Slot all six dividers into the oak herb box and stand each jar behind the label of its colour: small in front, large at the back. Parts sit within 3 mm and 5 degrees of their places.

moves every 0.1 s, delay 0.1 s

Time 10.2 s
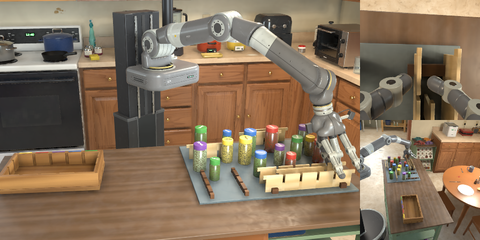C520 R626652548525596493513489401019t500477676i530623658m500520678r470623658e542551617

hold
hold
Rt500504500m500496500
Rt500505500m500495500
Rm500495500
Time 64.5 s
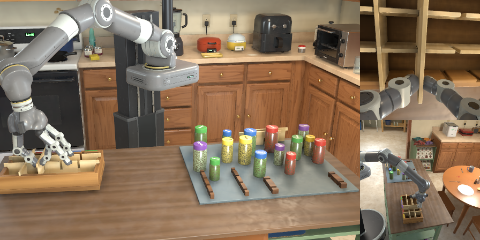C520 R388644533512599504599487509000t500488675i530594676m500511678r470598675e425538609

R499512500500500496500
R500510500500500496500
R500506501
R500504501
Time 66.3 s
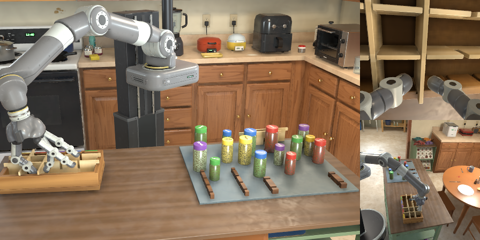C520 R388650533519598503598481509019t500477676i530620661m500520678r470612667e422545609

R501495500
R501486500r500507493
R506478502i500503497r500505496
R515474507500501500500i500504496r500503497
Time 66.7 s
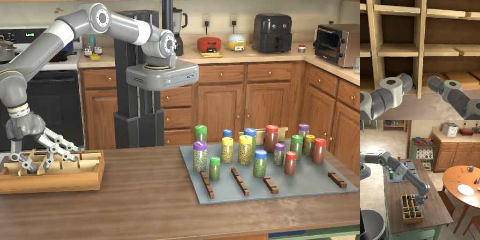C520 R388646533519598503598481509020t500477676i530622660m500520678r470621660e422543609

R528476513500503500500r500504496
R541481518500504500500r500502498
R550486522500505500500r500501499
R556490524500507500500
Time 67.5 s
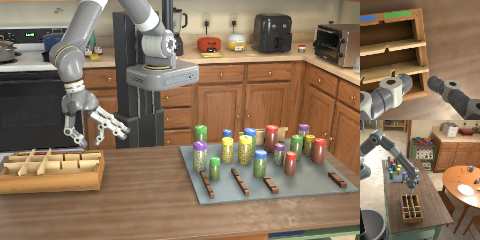C520 R429634551517598498598482490020t500477676i530622660m500520678r470625657e442507624

R561498527500512500500
R562498527499513500500
R561497527499514501500
R561497527500514501500
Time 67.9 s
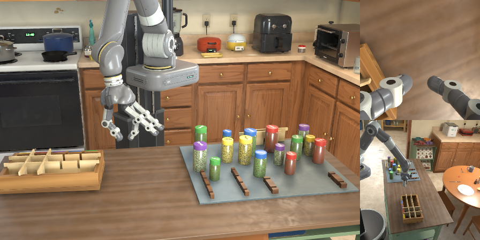C520 R456634563515599492594483470020t500477676i530622660m500520678r470625657e457495634

R561498526500515501500
R560499526499515501500
R558498525499514501500
R553498523500513500500
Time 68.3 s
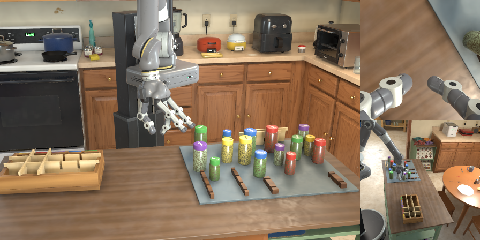C520 R483633575511599488585485449020t500477676i530622660m500520678r470625657e472488644

R549499522500513500500
R546499520500512501500
R546498520500512501500
R546498520500512501500
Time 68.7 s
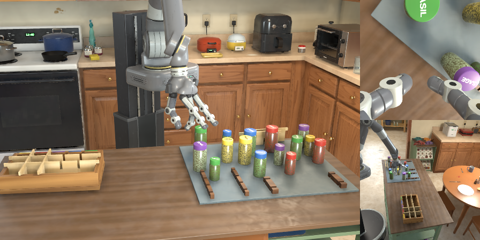C520 R505632584507599486574486434020t500477676i530622660m500520678r470625657e483485651

R546499520500512501500
R547499520500512501500
R549499520500512501500
R552499522500512501500
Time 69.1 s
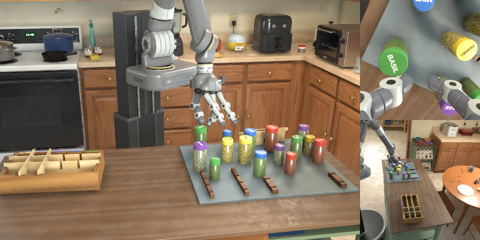C520 R526632594502599485560487421020t500477676i530622660m500520678r470625657e493485657

R555498524500512501500
R558498524500513501500
R560499526500513501500
R562499526500512501500
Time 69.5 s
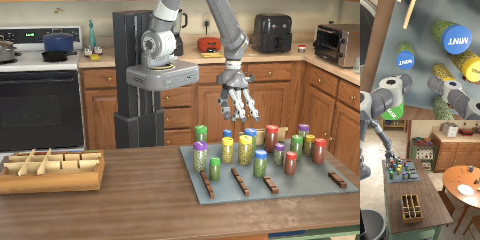C520 R550631604496599484544487411020t500477676i530622660m500520678r470625657e505487660

R562498526500511501500
R562499526500510501500
R561500526501509500500
R558502525501508500500
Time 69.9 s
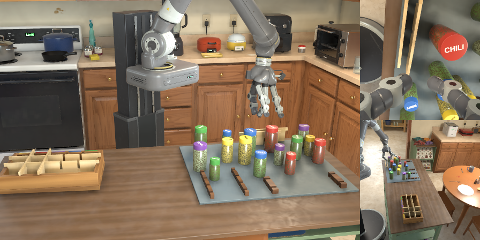C520 R578630616492599485528488405020t500477676i530622660m500520678r470625657e521493664

R554503523500507500500
R543505518500504500500
R530506513500502499500
R517506507500501499500
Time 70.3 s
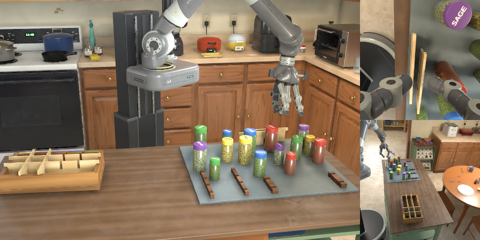C520 R600632626489598487519489403020t500477676i530622660m500520678r470625657e535502666

R508505503
R503503501
hold
hold
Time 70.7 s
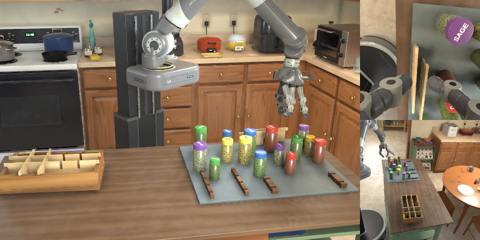C520 R603634627490599487518489402020t500477676i530622660m500520678r470625657e539505667

hold
hold
R500507500501500497500
R499514499501500495500
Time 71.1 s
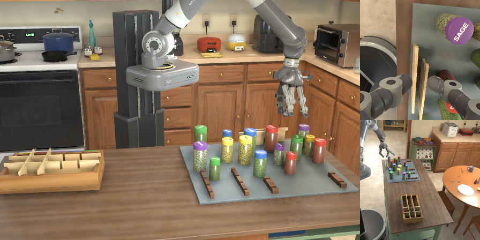C520 R603634628491599487518489402020t500477676i530622660m500520678r470625657e538505667

R498523498501501493500
R498529499501501491500
R499529500501500494500
R499525500
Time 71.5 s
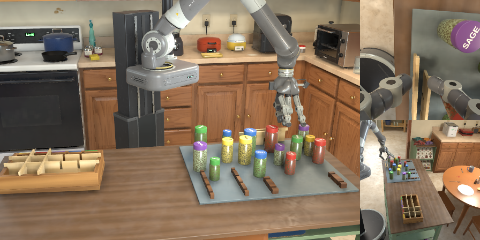C520 R603645627500599489517489402020t500477676i530622660m500520678r470625657e539506664

R500518500
R500512501500500499500
hold
R500501500
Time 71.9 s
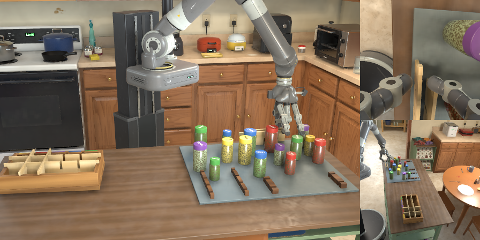C520 R603652627502599489516489402020t500477676i530622660m500520678r470625657e542509662

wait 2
R499500500t500504500i500503497m500495500
hold
Rt500504500m500494500
Rt500504500m500494500
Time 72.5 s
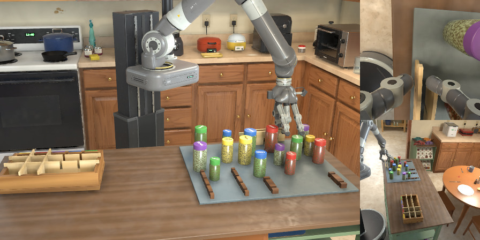C520 R603652627502599489516489402014t500480676i530621660m500517678r470625657e542509662

Rt500504500m500494500
Rt500504500m500494499
Rt500504500m500494499
Rt500501500m500498499
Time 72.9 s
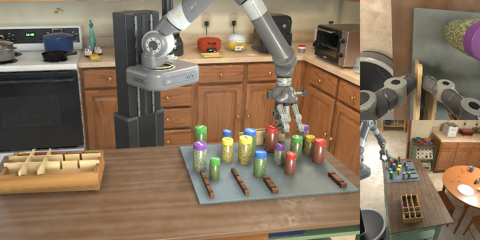C520 R603652627502599489516489402004t500484676i530621660m500511678r470625657e542509662

Rt500507497i500502498m500487494r500497503
Rt500515493i500498501m500475487r500493506
R500499500t500520490i500494504m500468482r500493506
R500490500i500493505r500492506
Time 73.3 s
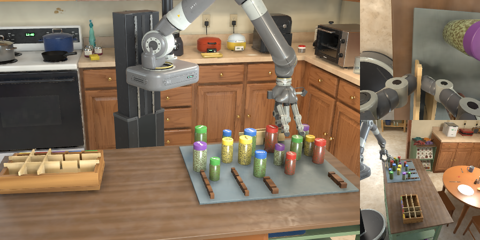C520 R603652627502599489516489402000t500485675i530617663m500509677r470620661e542509662

R500479500t500520490i500495503r500492506
R497467499i500499501r500492506
R490458497500499500500i500501499r500492505
R475457492500497500500r500492505
